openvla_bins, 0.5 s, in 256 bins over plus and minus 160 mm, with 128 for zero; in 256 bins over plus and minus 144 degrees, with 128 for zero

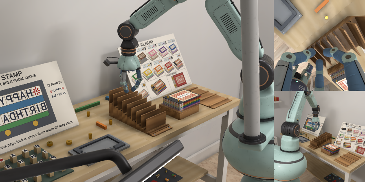R -35 -12 1718, -1 93 38, 43 -34 84, 20, tips 0 -18 147, 16 9 147, -15 9 146. Base. Camera 821, 1 -93 -38

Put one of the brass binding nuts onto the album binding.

128 128 128 128 128 128 36 128 128 128 128 128 128 128 128 128 142 195 128
